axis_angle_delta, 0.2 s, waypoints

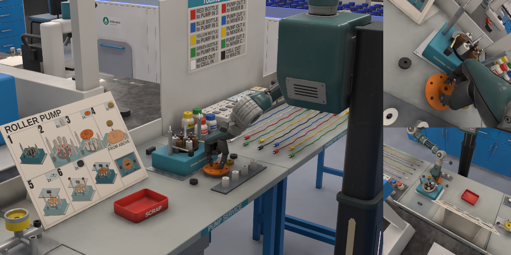R 417 -90 36, -1 -1 -100, 100 -1 -1, 11, tips 15 28 124, 15 64 125, 7 44 65, -10 42 58, -22 41 53. Base. Camera -528 1342 768, 55 -76 -33, -81 -59 0

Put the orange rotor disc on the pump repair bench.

position: 0.0 0.0 -1.4; rotation: 0.71 -0.68 0.18 0.2; gripper: 0.0; thumb: 0.1 1.1 -0.2; index: 0.2 -1.1 -0.3; middle: 0.0 0.0 -0.1; ring: 0.0 0.0 -0.2; little: 0.0 0.1 -0.1
base: 0.0 0.0 0.0
